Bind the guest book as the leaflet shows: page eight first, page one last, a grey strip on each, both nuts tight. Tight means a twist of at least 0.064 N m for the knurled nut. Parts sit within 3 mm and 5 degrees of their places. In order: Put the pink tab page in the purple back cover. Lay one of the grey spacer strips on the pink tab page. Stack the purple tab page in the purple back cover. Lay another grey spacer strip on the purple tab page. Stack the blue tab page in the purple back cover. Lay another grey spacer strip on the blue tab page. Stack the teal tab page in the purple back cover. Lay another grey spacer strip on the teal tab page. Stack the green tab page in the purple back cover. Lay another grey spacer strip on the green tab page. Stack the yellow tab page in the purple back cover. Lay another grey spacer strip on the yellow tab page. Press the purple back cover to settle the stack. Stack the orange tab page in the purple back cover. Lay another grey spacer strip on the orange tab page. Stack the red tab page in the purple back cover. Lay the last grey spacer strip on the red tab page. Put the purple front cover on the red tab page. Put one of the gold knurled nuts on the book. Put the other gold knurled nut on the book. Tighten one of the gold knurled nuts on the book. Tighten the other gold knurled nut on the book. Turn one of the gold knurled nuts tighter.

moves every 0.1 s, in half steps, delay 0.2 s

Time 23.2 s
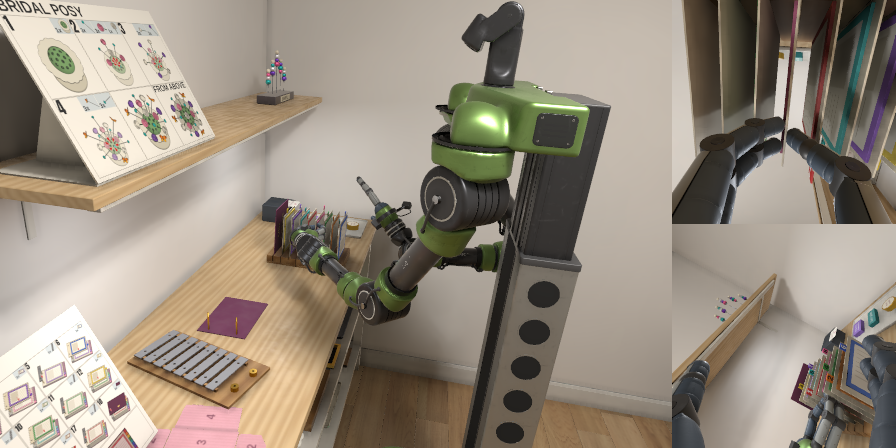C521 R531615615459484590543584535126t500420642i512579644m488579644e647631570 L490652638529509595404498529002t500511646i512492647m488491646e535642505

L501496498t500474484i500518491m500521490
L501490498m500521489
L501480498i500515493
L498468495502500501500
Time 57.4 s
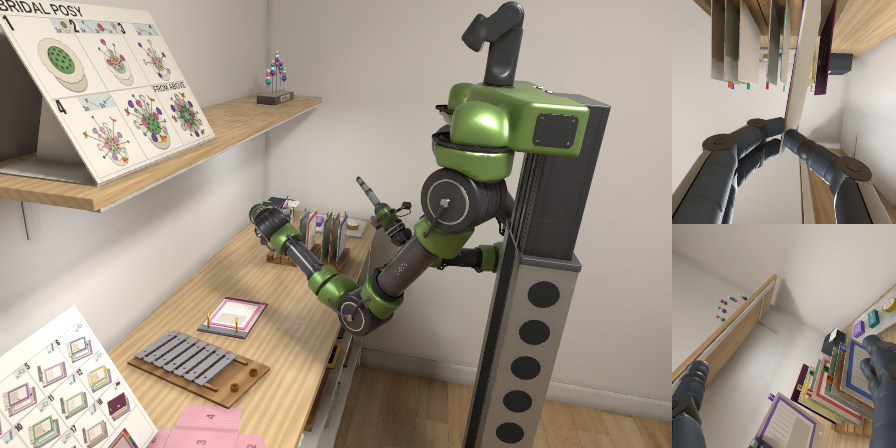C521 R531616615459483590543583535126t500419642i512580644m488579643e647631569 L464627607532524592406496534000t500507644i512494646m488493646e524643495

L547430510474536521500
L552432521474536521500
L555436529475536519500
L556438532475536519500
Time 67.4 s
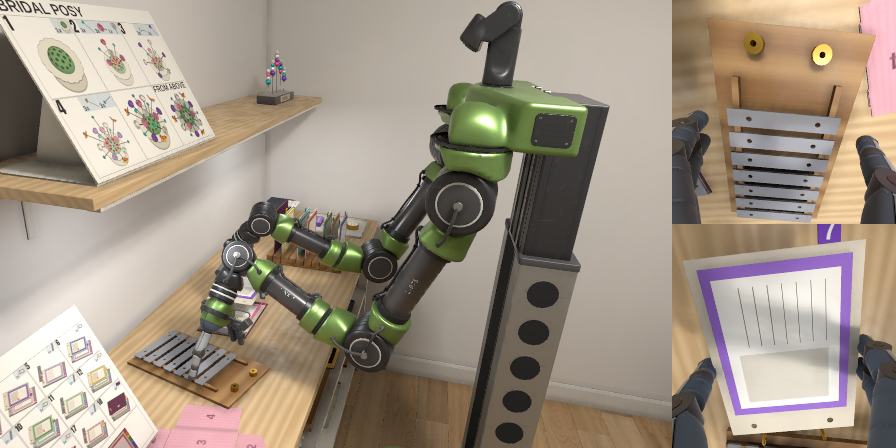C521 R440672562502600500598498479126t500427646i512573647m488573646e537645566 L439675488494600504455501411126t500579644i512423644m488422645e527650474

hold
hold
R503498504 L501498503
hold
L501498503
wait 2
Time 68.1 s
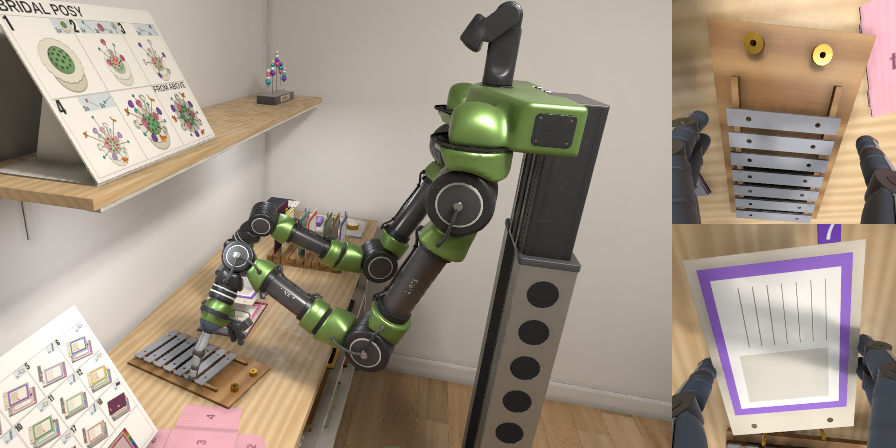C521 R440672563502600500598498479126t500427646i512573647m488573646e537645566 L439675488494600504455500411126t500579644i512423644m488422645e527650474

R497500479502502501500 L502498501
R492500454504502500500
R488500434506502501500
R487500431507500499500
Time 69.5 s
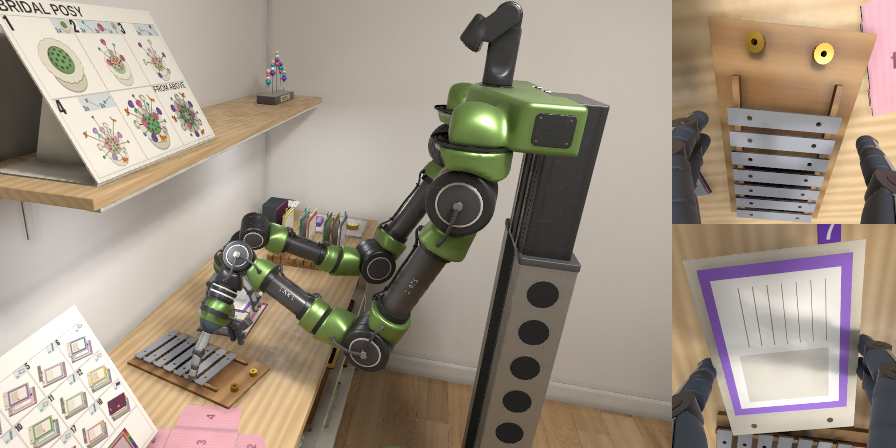C521 R436674549501600505598500478126t500428646i512573647m488573646e534642560 L439675489494600504455500411126t500579644i512423644m488422645e527650474

R503510499
R503510499
R502508501
hold
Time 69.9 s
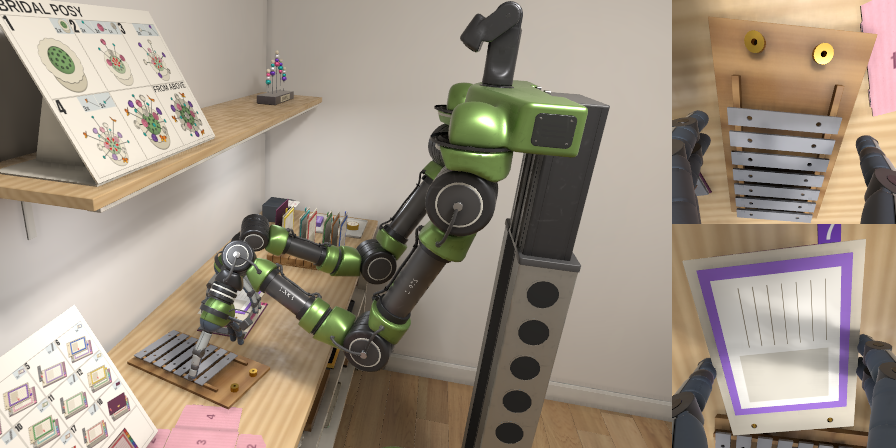C521 R437675549501600505598500478126t500428646i512573647m488573646e535643560 L439675489494600504455500411126t500579644i512423644m488422645e527650474

hold
hold
R502508501 L503512499497500501500
R503518499 L503524499
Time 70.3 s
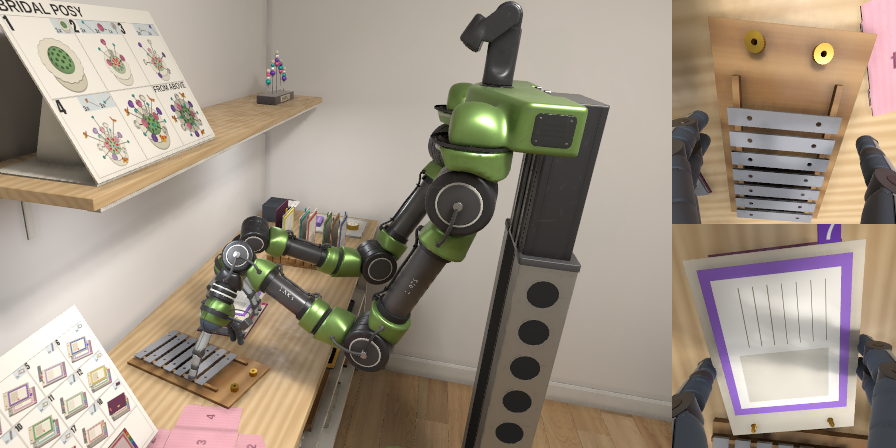C521 R437677549502600505598500478126t500428646i512573647m488573646e535643560 L439675489494600504455500411126t500579644i512423644m488422645e527650474

R503528499 L503534499497500501500
R503532499 L502532501
R502530501 L502526501
R502526501 L502520501
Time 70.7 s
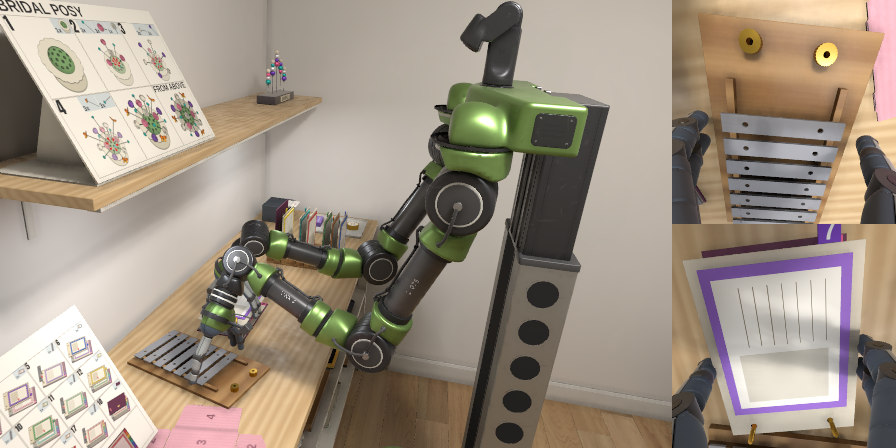C521 R437680549502600505598499478126t500428646i512573647m488573646e536643560 L439679488494600502455499411126t500579644i512423644m488422645e528650474

L502512501
R502506501 L502506501
hold
hold
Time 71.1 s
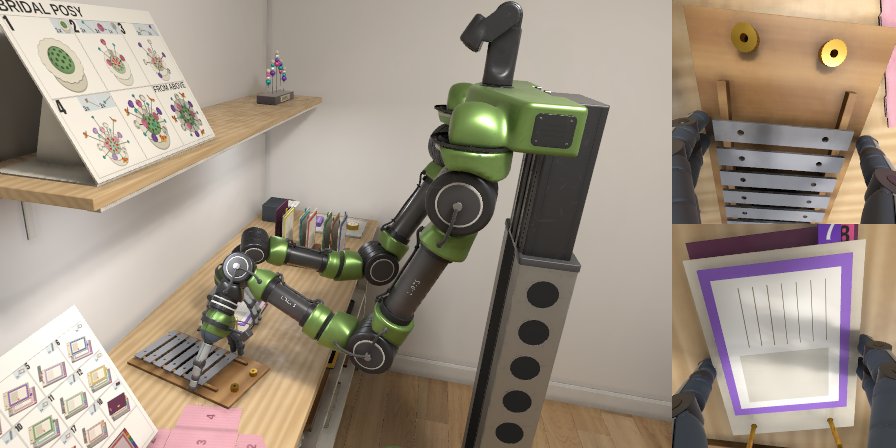C521 R437684549502600505598499478126t500428646i512573647m488573646e536644560 L439682489494600502455499411126t500579644i512423644m488422645e529650474

hold
Rt500504501i500496501m500497501 Lt500494502i500507502m500505502
Rt500501500i500500501m500500501 Li500510502
Rt500498500i500501500m500502500 Lt500496502m500505502
Rt500497500i500503499m500503500 Lt500495501i500502501m500505501
Rt500496499i500503498m500503499 Lt500499500m500506500
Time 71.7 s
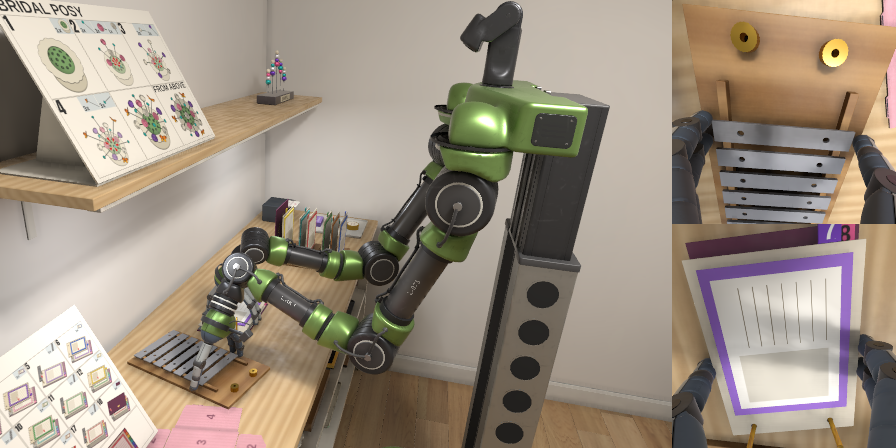C521 R437684549501600505598500478126t500427645i512573646m488574646e536644560 L439682489494600502455499411126t500575645i512428646m488425646e529650474

Rt500494497i500506497m500506497 Li500504501m500501500
Ri500504498m500504498 Lt500496502i500509502m500502501
Lt500491503i500510502m500504502
Lt500490504i500508502m500505502
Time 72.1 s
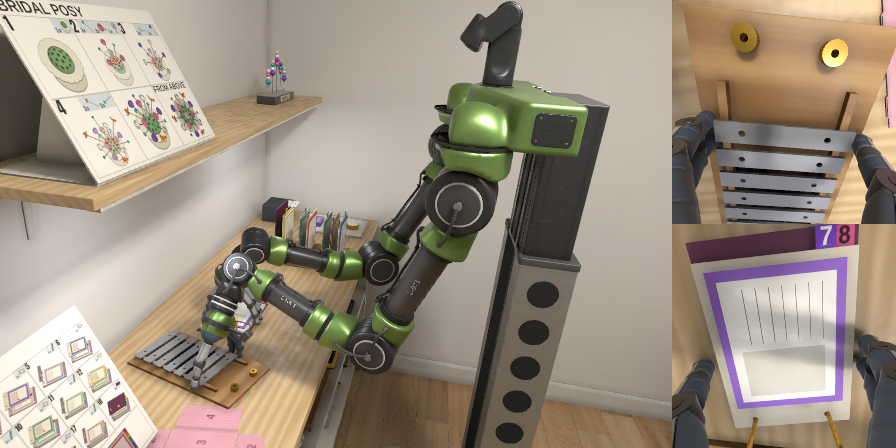C521 R437684549501600505598500478126t500422644i512577645m488578645e536644560 L439682489494600502455499411126t500575645i512429646m488429646e529650474

Lt500490504i500508502m500505502
R502482501m500499500 Lt500490503
R502452501 Li500509502
R510424507503500504500
R527414522509500509500
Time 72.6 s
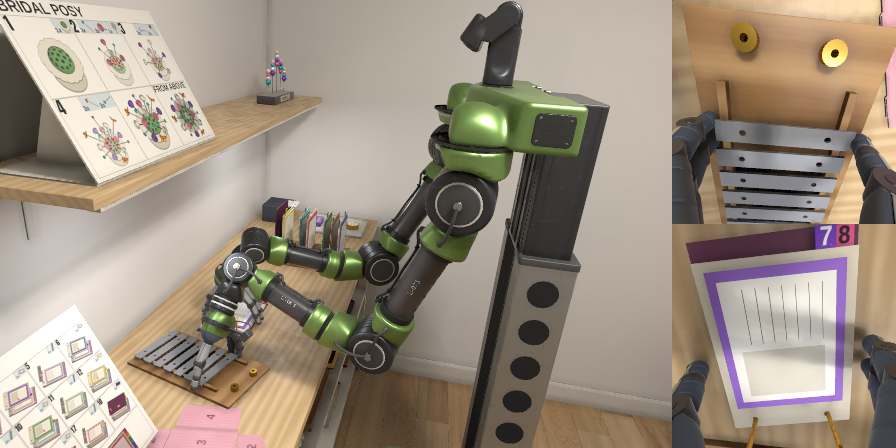C521 R437684549502600505598500478126t500419642i512579644m488580643e536644560 L439682489493600502455499411126t500573646i512431646m488430647e529650474

R553424542515502519500
R575440564524502528500
R591452577529504532500 L503486499
R599458583534504535500 L503466499
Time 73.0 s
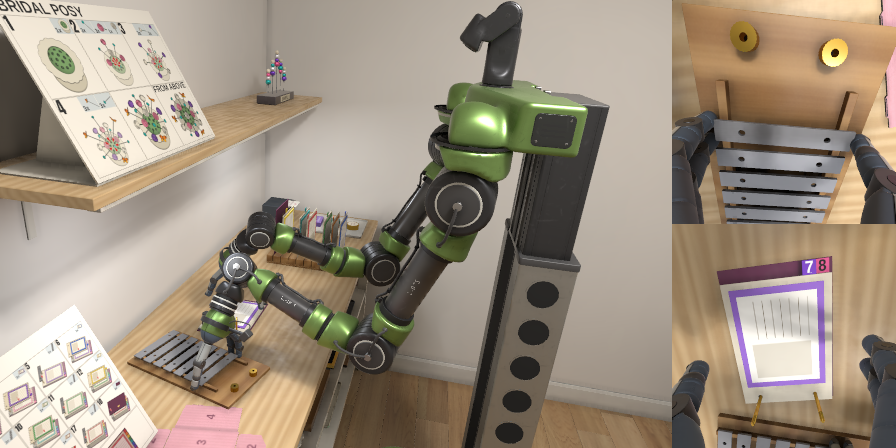C521 R440671552497600509597505478126t500419642i512579644m488579643e539645561 L439682489493600502455499411126t500573645i512430646m488430647e529650474

R602460582534506535500 L502450505500504500500
R602460578537506534500 L499450515500512500500
R598458573537508534500 L497458528500524500500
R596456568538508532500 L494470539500536500500
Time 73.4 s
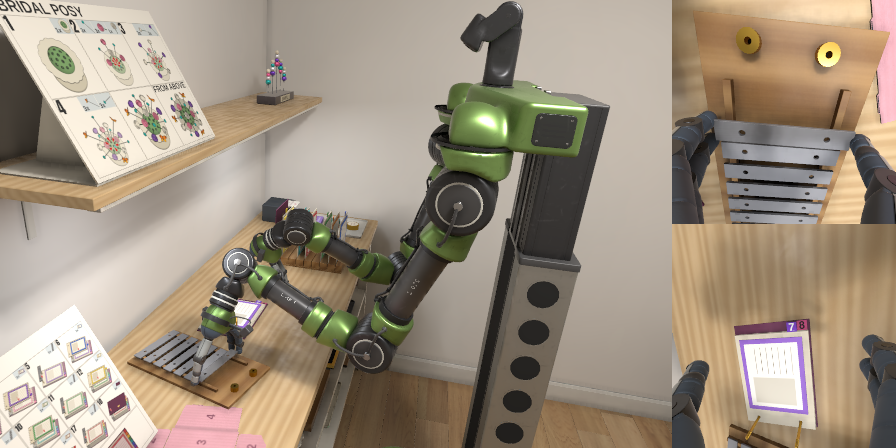C521 R455663565478594526594528479126t500419642i512579644m488579643e560654565 L439678489494600502454499411125t500573645i512430646m488430647e528650474

R593454564539508530500 L492478547501544498500
R592452561539510529500 L491484554501548498500
R591450559539510529500 L492486556503550499500
R590450558541510529500 L492488556503550499500
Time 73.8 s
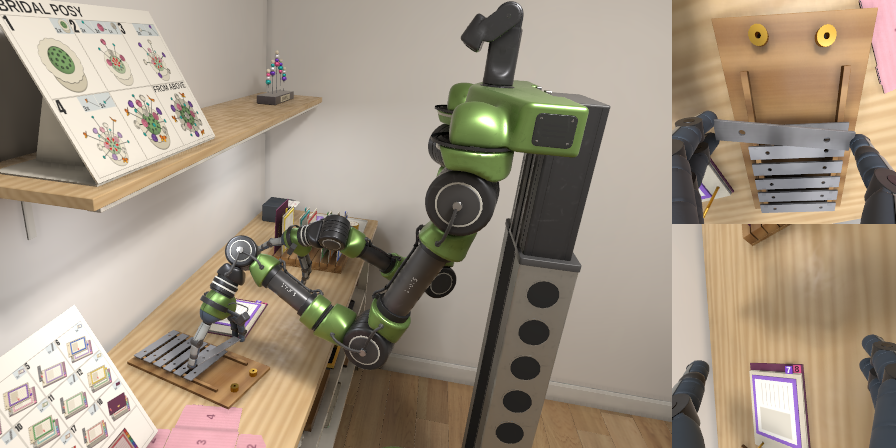C521 R471656578462580546585550483126t500419642i512579644m488579643e582656570 L438672494494600503439499420125t500573645i512430646m488430647e526649476

R590448556542510528500 L493488555502550501500
R590446556542510528500 L493488555502548501500
R590446556540510527500 L493488555502548501500
R590444558540510527500 L493488555503548499500
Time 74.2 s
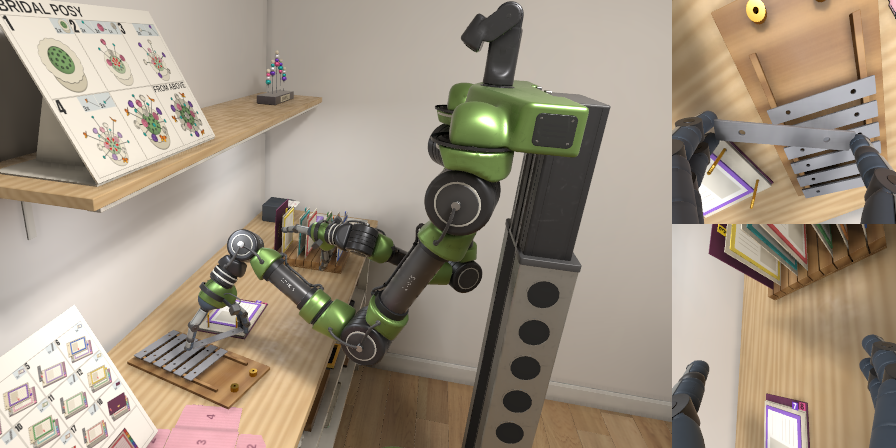C521 R486647589453560565575566492126t500419642i512579644m488579643e602654577 L437670504497600505419501441125t500573645i512430646m488430647e525648478

R590442556540510527500 L494488557501550498500
R590440556542510528500 L492488556500550500500
R591440554543512526500 L495490555502548501500
R594438553543512526500 L496490554502548501500
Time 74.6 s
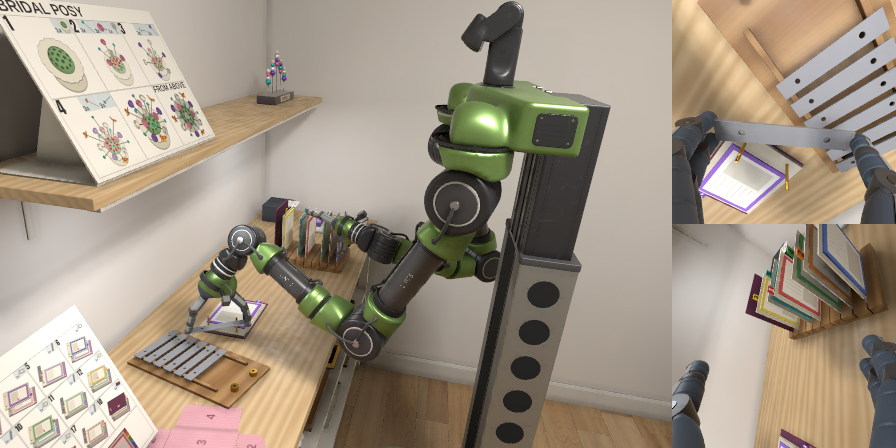C521 R501637599450536579563577505126t500419642i512579644m488579643e620647584 L436669514499600507406501467125t500573645i512430646m488430647e524647480

R594438549543514526500 L495490555502548501500
R594436544541514525500 L494490553501548503500
R586442538538512523500 L494494548501544503500
R573448529530510520500 L496494540501538503500i500511503
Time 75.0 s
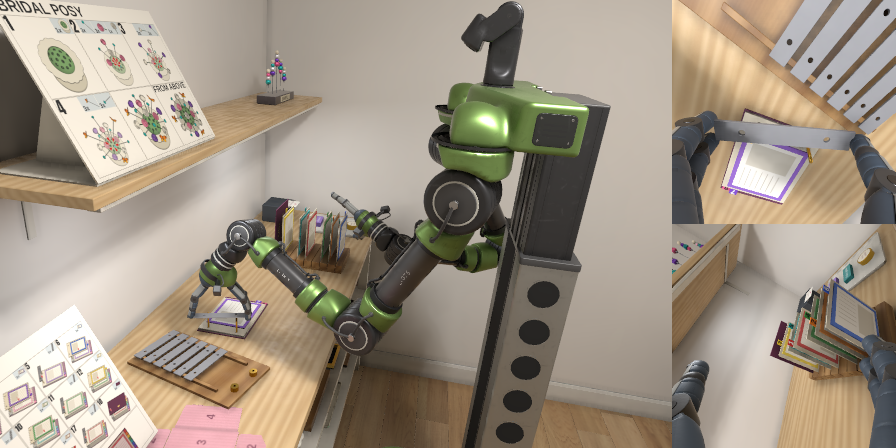C521 R517626608452508587552583521126t500419642i512579644m488579643e637638583 L434667523501600507400501495125t500573645i512430646m488430647e521646483

R552464517522508513500 L497496528502526501500
R530478508
hold
hold
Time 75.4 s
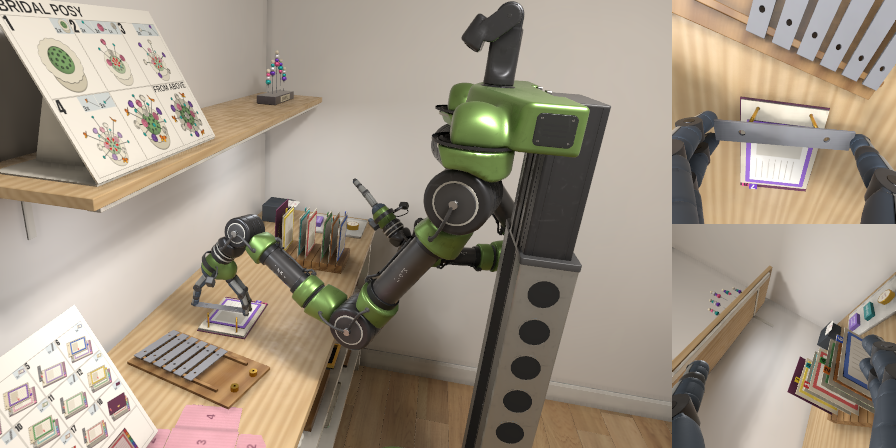C521 R529616614457486589544584533126t500419642i512579644m488579643e647631571 L433666531501600506402500518125t500573645i512430646m488430647e519644485

R501498498502500501500 L503498499500500500500
hold
hold
hold
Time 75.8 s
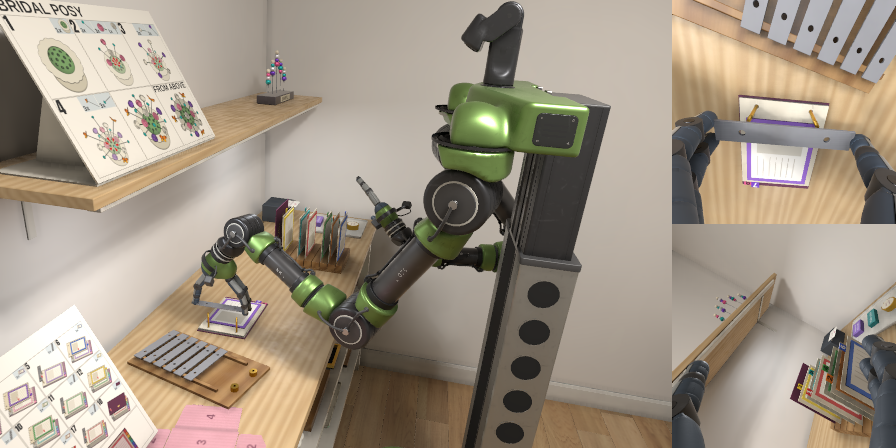C521 R531615615459484590543583535126t500419642i512579644m488579643e647630569 L433666531502600507402500520125t500573645i512430646m488430647e519644485

hold
hold
L502500496
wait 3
L502510501506500501500
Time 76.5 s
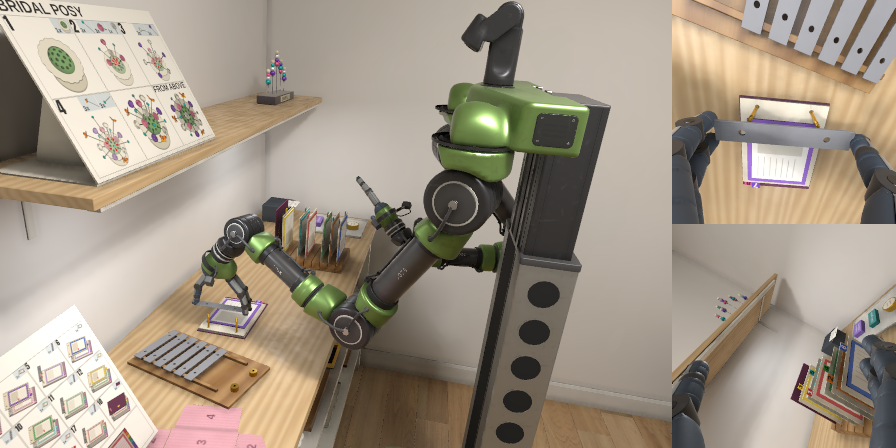C521 R531615615459483589543583535126t500419642i512579644m488579643e647630569 L433666531502600507402500520125t500573645i512430646m488430647e519644485

L504520502512500499500
L505528503512500499500
L504526502510500498500
L502524501
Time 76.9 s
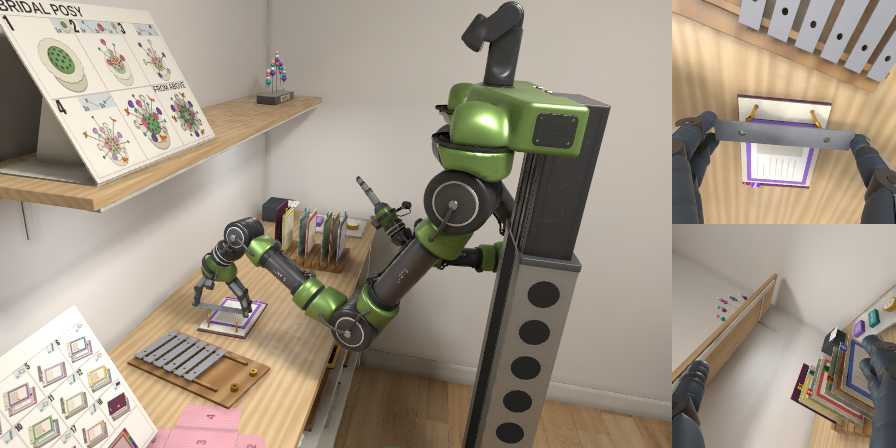C521 R531615615459483589543583535126t500419642i512579644m488579643e647630569 L434669532502599510402500520125t500573645i512430646m488430647e520645484

L500520500
R503500499 L501518498502500501500
L501516498
hold
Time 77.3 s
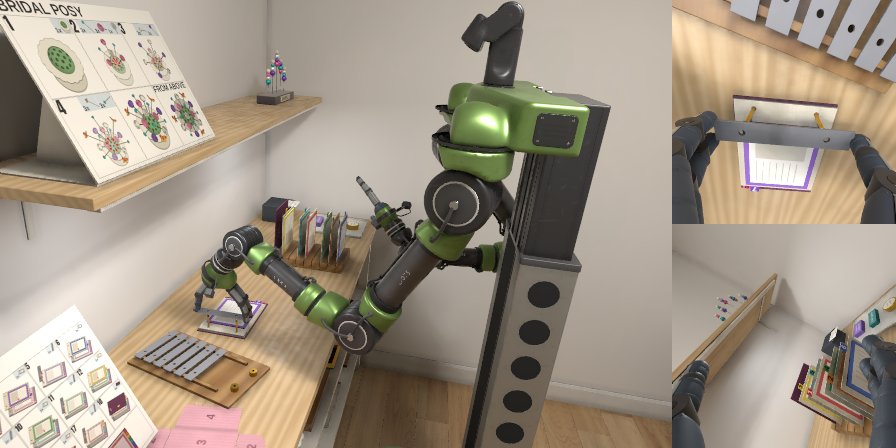C521 R531615615459483589543583535126t500419642i512579644m488579643e647630569 L434673532503599513402500520125t500573645i512430646m488430647e521646483

Lm500504501
hold
hold
L503502499
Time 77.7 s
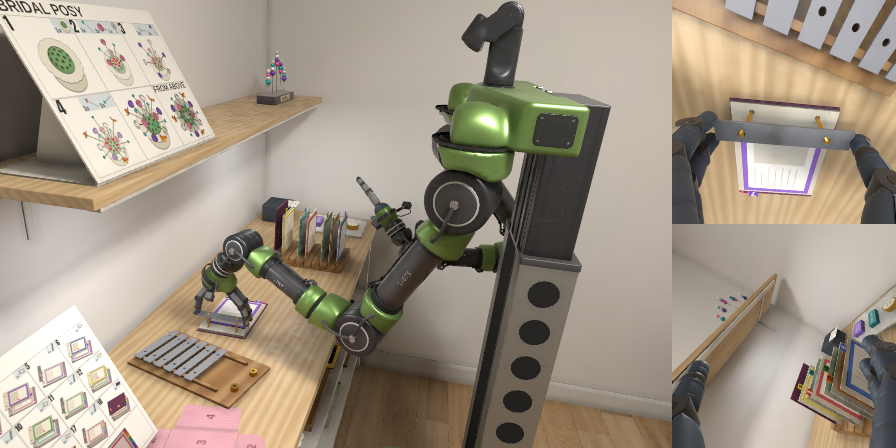C521 R531616615459483589543583535126t500419642i512579644m488579643e647630569 L434675532502599514402499520125t500573645i512430646m488430647e522646482

L503506499
L503508499
L500504500
L500502500
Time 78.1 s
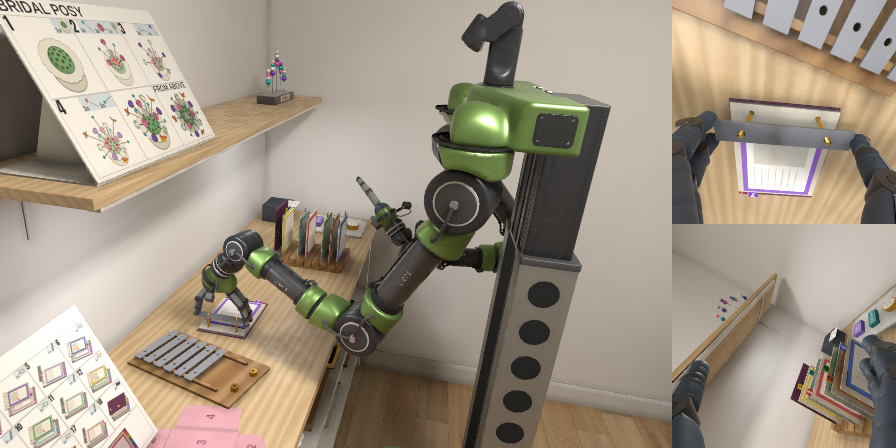C521 R531616615459483589543583535126t500419642i512579644m488579643e647630569 L434675532502599514402499520125t500573645i512430646m488430647e522646482

L503500499
L503502499
L504502497
hold
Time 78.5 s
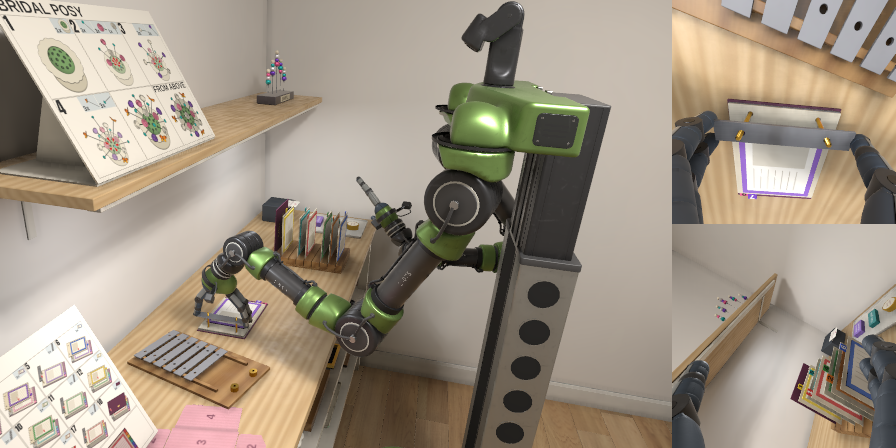C521 R531616615459483589543583535126t500419642i512579644m488579643e647630569 L434676532502599514402499520126t500573645i512430646m488430647e522646482

L502504496
L501512498
L501522498
L503532499
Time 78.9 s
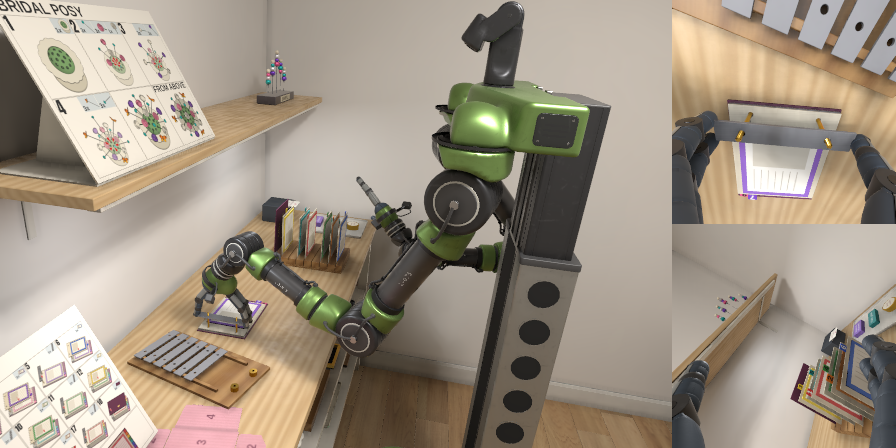C521 R531616615459483589543583535126t500419642i512579644m488579643e647630569 L434676532502599514402499520126t500573645i512430646m488430647e523647482

L503538499
L503536499
L500526500
hold
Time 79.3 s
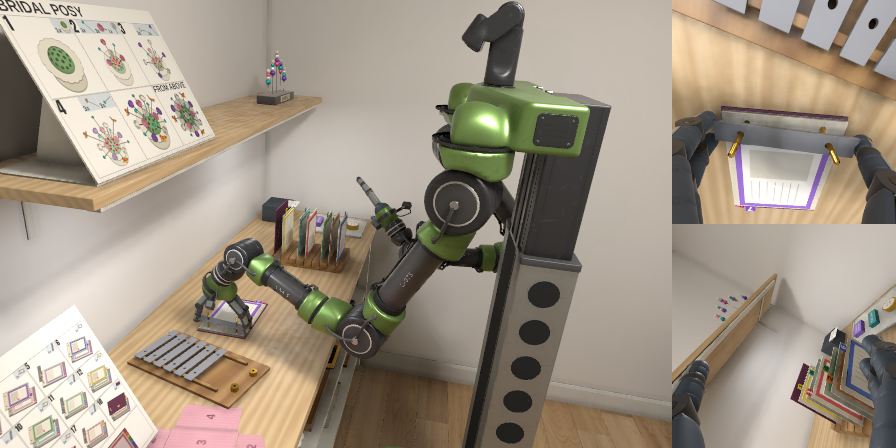C521 R531616615459483589543583535126t500419642i512579644m488579643e647630569 L434681532502599514402499520126t500574645i512430646m488429647e524647481

L503506499
hold
hold
hold
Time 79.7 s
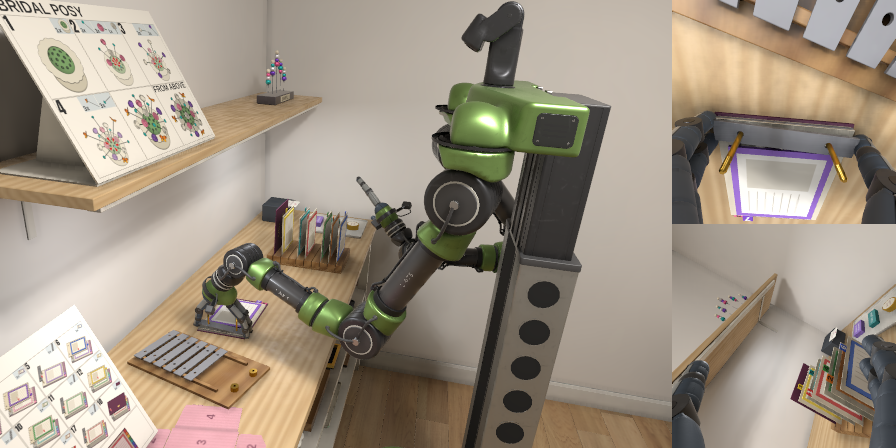C521 R531615615459483589543583535126t500419642i512579644m488579643e647630569 L434684532502599514402499520126t500574645i512430646m488429647e524647481

Lt500495502i500506502m500502501
Lt500501500i500500501m500501500
Lt500502500i500499500m500499500
Lt500502500i500498500m500497500
Lt500503499i500497500m500496499
Lt500504498i500493498m500495498
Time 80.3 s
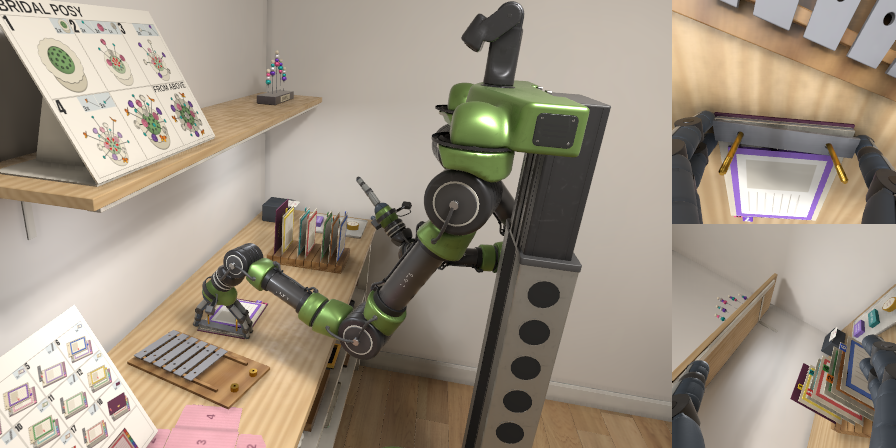C521 R531616615459483589543583535126t500419642i512579644m488579643e647630569 L434684532502599514402499520126t500576644i512428646m488428647e524647481

Li500495498
Lt500501500i500497499
hold
Lt500499501
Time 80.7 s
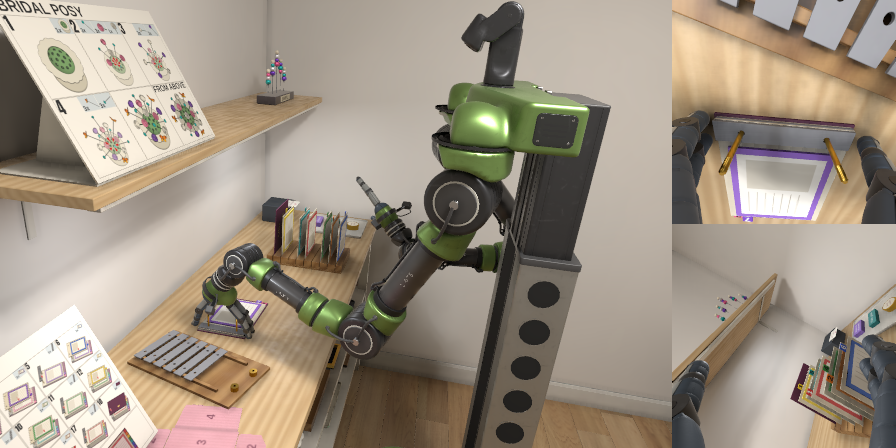C521 R531616615459483589543583535126t500419642i512579644m488579643e647630569 L434684532502599514402499520126t500580643i512423645m488423645e524647481

L501494498i500501500
L501488498t500499500
L501478498
L503470499
L503470499
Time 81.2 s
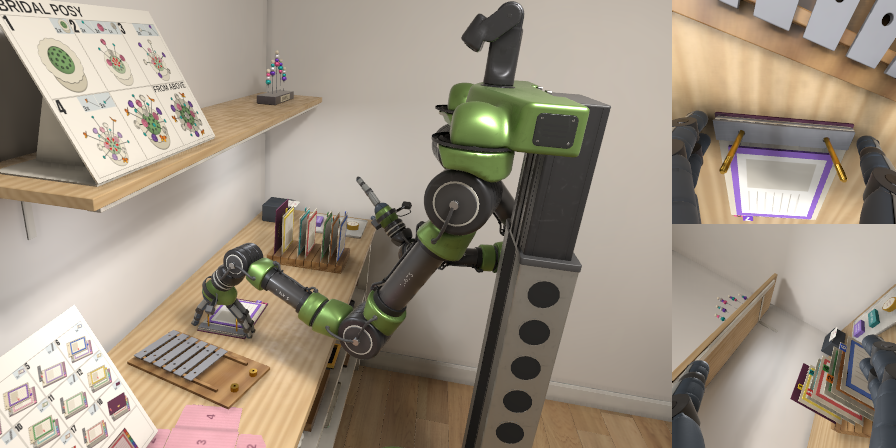C521 R531616615459483589543583535126t500419642i512579644m488579643e647630569 L434684532502599514402499520126t500579644i512422644m488422645e524647481

hold
hold
hold
hold
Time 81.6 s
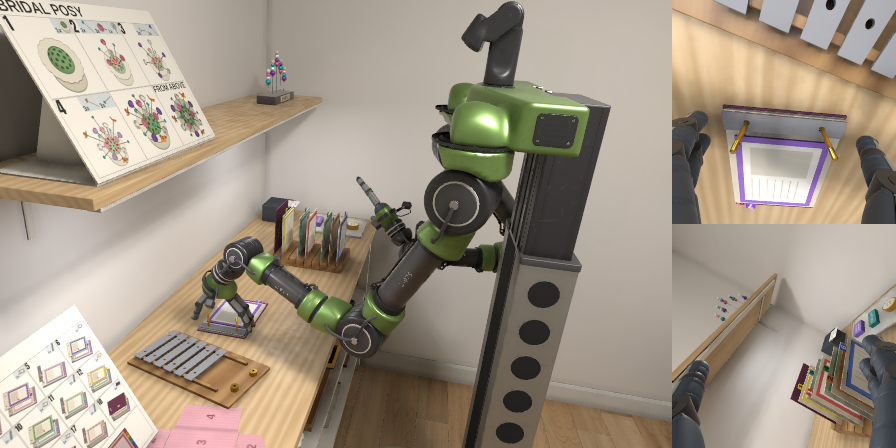C521 R531616615459483589543583535126t500419642i512579644m488579643e647630569 L434679532502599514402499520126t500579643i512423644m488422645e523647482

L501480498t500492502i500506502m500509502
L503462499t500488502i500510502m500513502
L503446504m500510501
L506444510503500499500t500487500i500513501m500513500
L513448520507500499500t500488500i500513500m500512500
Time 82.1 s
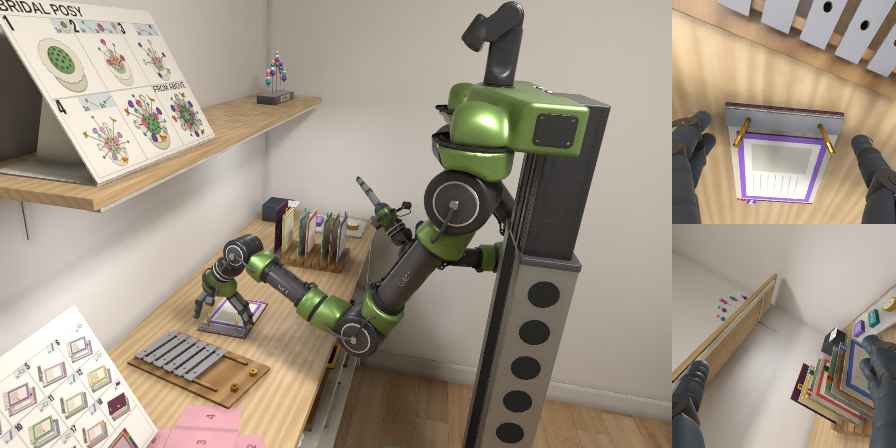C521 R531616615459483589543583535126t500419642i512579644m488579643e647630569 L434677532502599514402499520126t500572645i512427646m488430646e523647482

L521452530513502497500t500488500i500512500m500512500
L529460541518502495500t500488500i500512500m500512500
L533466550521502495500t500488500i500513500m500512500
L538474559523502494500t500488500i500513500m500512500
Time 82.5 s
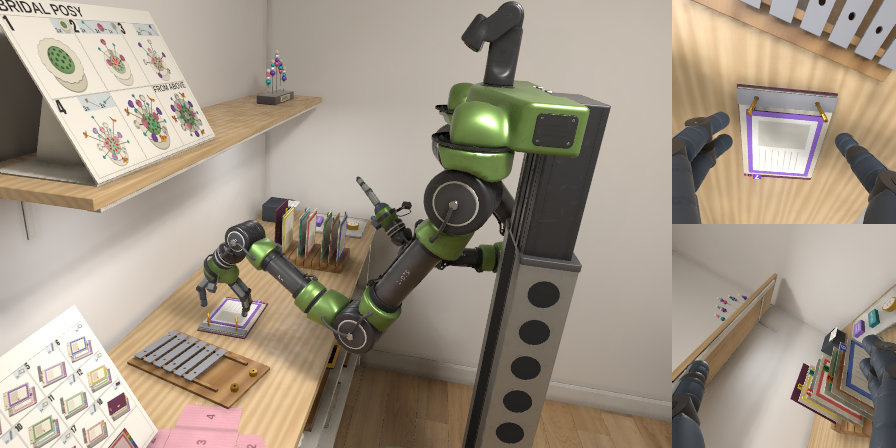C521 R531616615459483589543583535126t500419642i512579644m488579643e647630569 L435668535503598517402499520096t500557646i512443646m488444646e521646483

L542480563523504494500t500488500i500512500m500512500
L543484566524504492500t500488500i500512500m500512500
L546486565526504493500t500488500i500512500m500512500
L545488567527502491500t500488500i500512500m500512500
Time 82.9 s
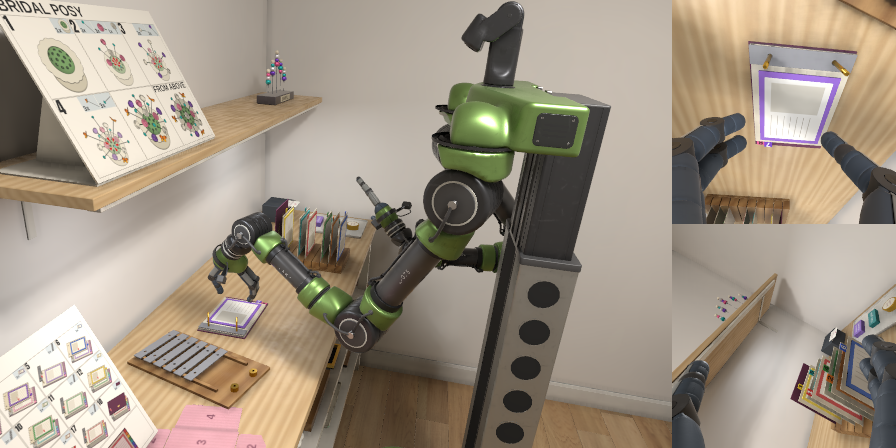C521 R531616615459483589543583535126t500419642i512579644m488579643e647630569 L441663545506595529402500522068t500543646i512457646m488458646e522646484

L546488565527502491500t500488500i500512500m500512500
L546488565527502491500t500488500i500512500m500512500
L546490565526504493500t500495500i500511500m500505500
L546490565526504493500t500495500i500505500m500505500
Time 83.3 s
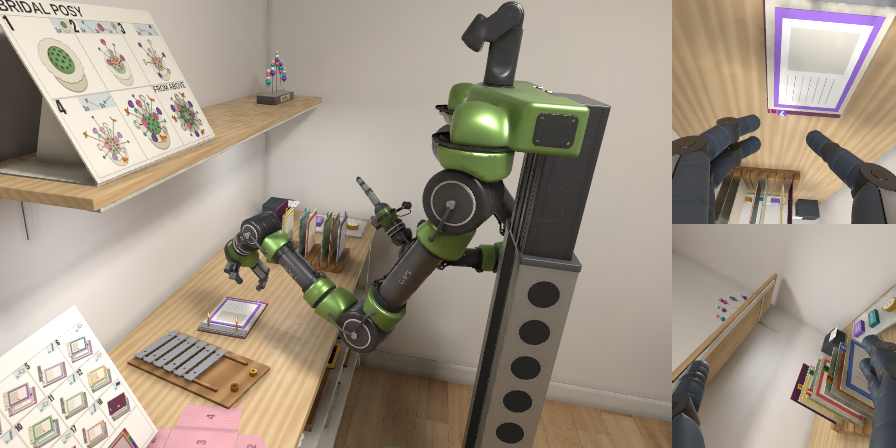C521 R531616615459483589543583535126t500419642i512579644m488579643e647630569 L449661557511590543403501523039t500528646i512471647m488472647e525647485

L548490566526504493500t500499500i500500499m500501500
L546490565527502491500t500493498i500503499m500505499
L548490564527502491500t500498500i500502500m500502500
L547492563527502491500t500494498i500504499m500504499
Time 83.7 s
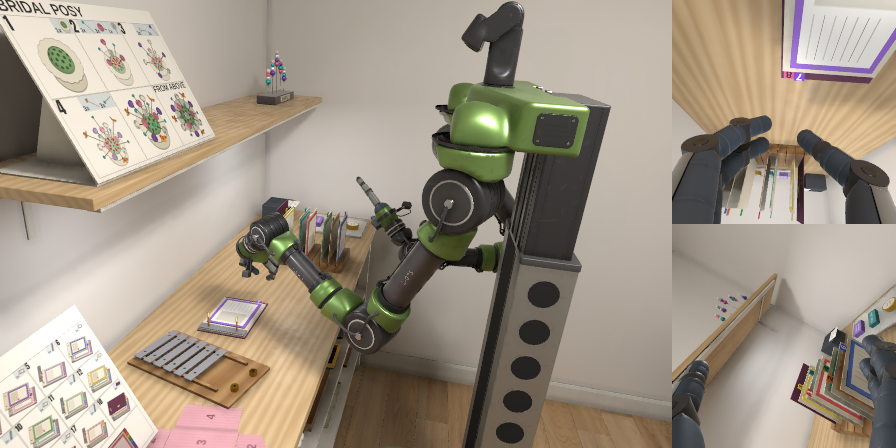C521 R531616615459483589543583535126t500419642i512579644m488579643e647630569 L456659568516582555403502526024t500521646i512480646m488479647e528648486

L548492564526504493500t500490497i500508498m500508498
L548492564526504493500t500502501i500500501m500500501
L548490564526502493500m500498501
L549490562527502491500t500507502
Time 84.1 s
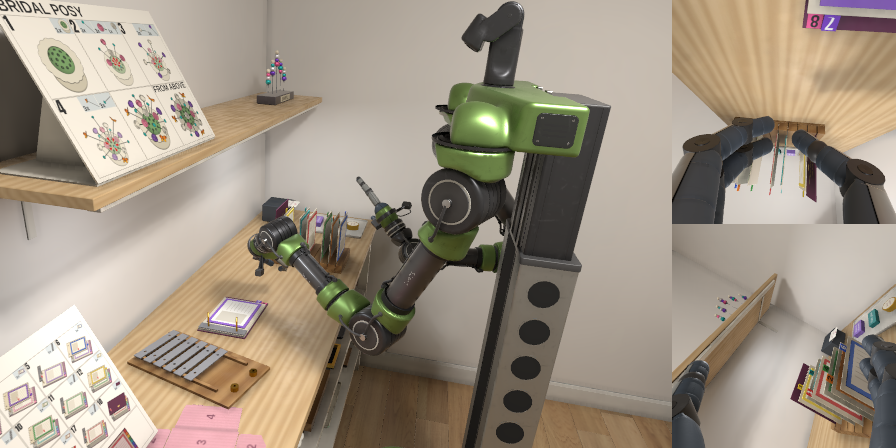C521 R531616615459483589543583535126t500419642i512579644m488579643e647630569 L464658580521572567404503527013t500514644i512484645m488484646e531649486

L549490562527502491500
L550492561527502491500
L552492562526502493500
L553492560526502493500
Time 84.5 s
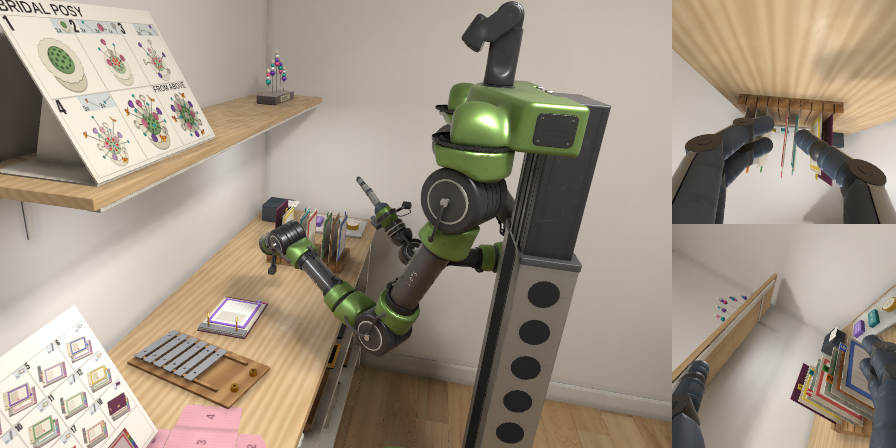C521 R531616615459483589543583535126t500419642i512579644m488579643e647630569 L472656591525560576404503529020t500519645i512482647m488482647e534649487

L557492560528502494500
L560494554529500492500
L565494550528500494500
L566496546528498494500
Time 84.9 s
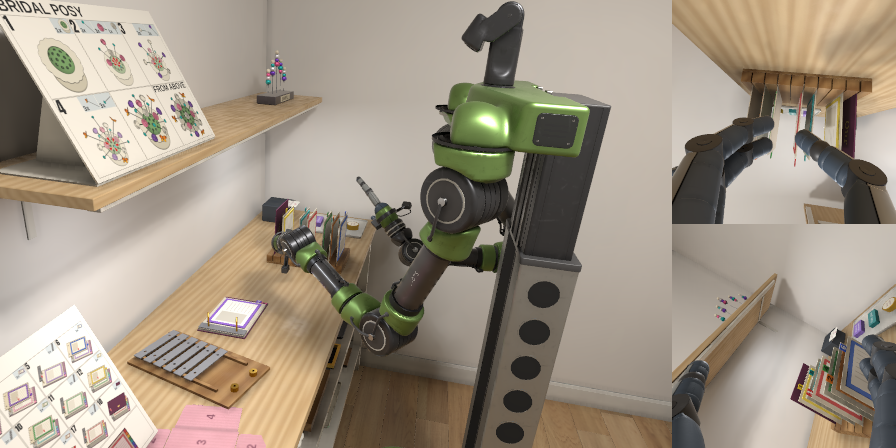C521 R531616615459483589543583535126t500419642i512579644m488579643e647630569 L481655602529546584405503531020t500519645i512482647m488482647e537650487

L567496545528498494500
L567498540528498494500
L567498536527498495500
L563500531526498497500
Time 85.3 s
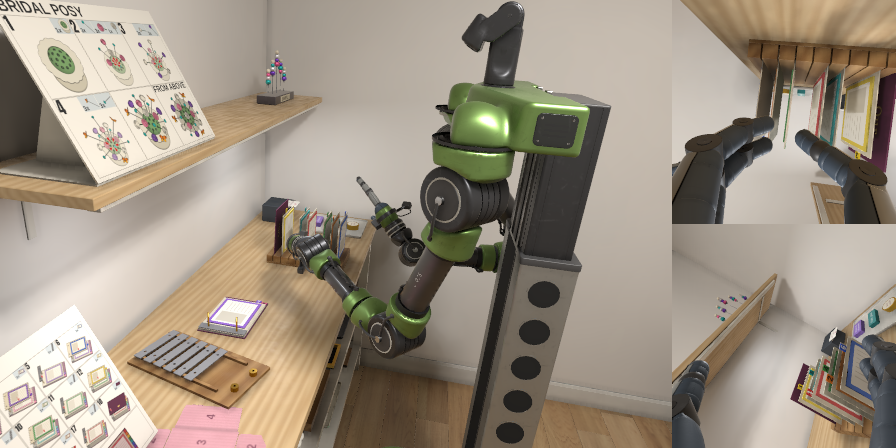C521 R531616615459483589543583535126t500419642i512579644m488579643e647630569 L492654611529531590405501530020t500519645i512482647m488482647e542651487

L556498526524500496500
L548500520520500496500
L542500514517500497500
L529500510
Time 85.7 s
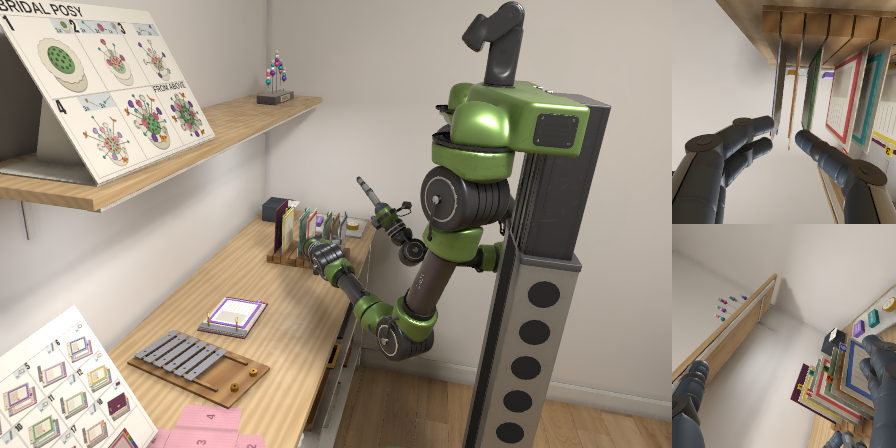C521 R531616615459483589543583535126t500419642i512579644m488579643e647630569 L503653617529516594404499530020t500519645i512482647m488482647e546653485

L516498504
hold
hold
hold
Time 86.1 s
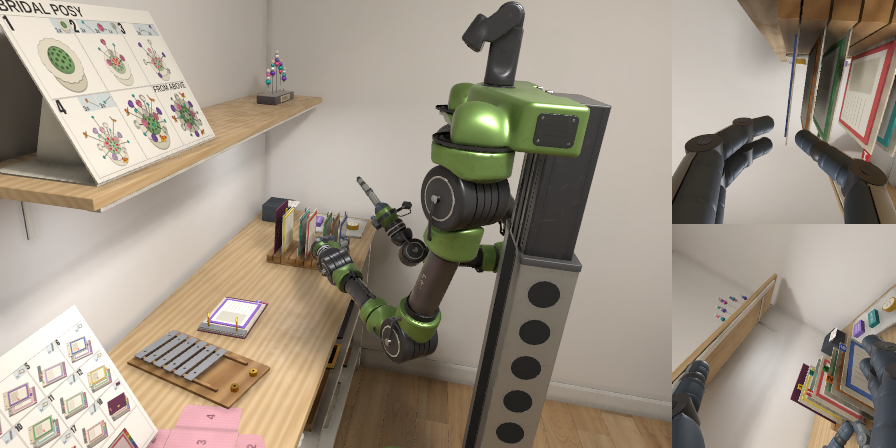C521 R531616615459483589543583535126t500419642i512579644m488579643e647630569 L508653620529509595404498529020t500519645i512482647m488482647e548653485

hold
hold
L499498497
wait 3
L503496513t500496500i500503500m500503500
L507494526t500494498i500505498m500505498
L510490538502498501500t500497500i500503500m500503500
L512490539t500494498i500505499m500505499
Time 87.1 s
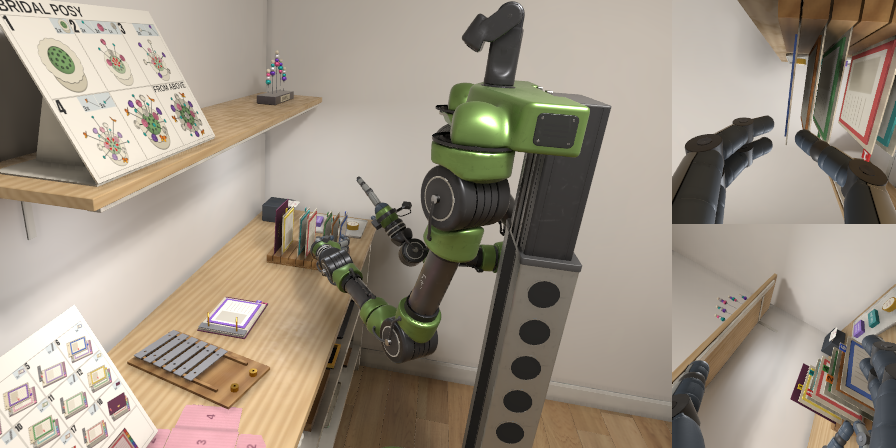C521 R531616615459483589543583535126t500419642i512579644m488579643e647630569 L508653620529509595404498529019t500519645i512482647m488482647e548653485

L511492537t500488495i500510497m500509497
L509492531t500498500i500502500m500502500
L506496528t500505502i500497501m500497501
L505496525i500494502
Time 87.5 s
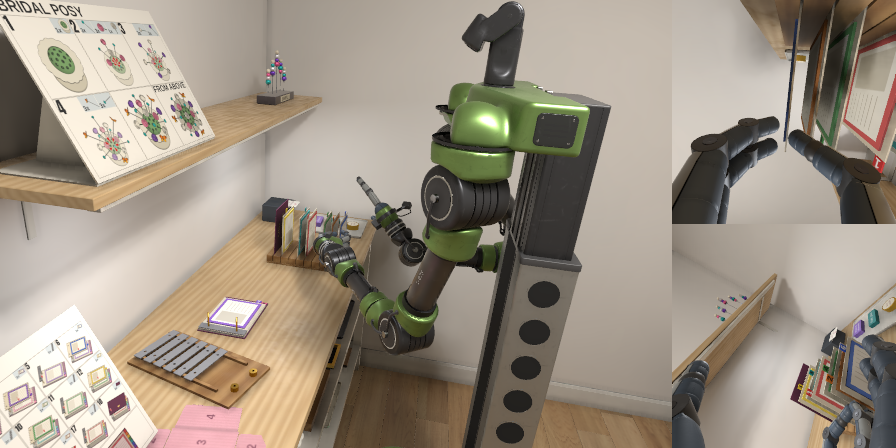C521 R531616615459483589543583535126t500419642i512579644m488579643e647630569 L510652627528509596404497529005t500511643i512489645m488489645e547651490

L505500522t500505502
L506498519m500498501
hold
L503498504
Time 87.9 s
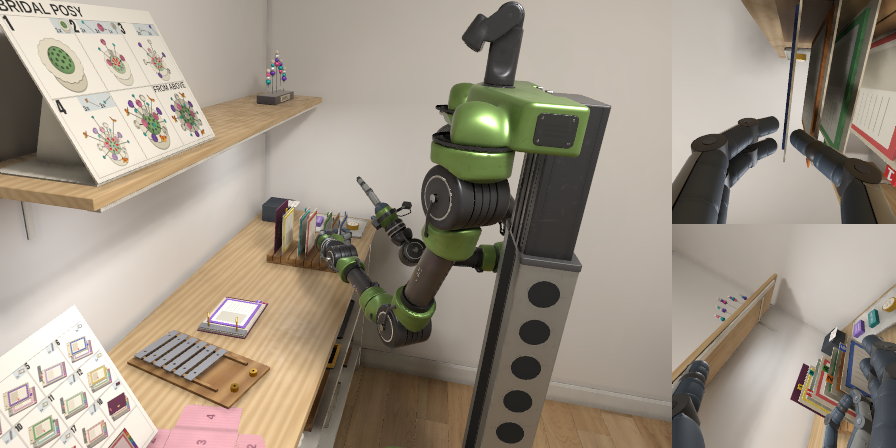C521 R531616615459483589543583535126t500419642i512579644m488579643e647630569 L511652631528509596404498529011t500515645i512486646m488487646e546650494

hold
hold
Lt500495500i500504500m500505500
Li500505500
L501498498t500495500m500506500
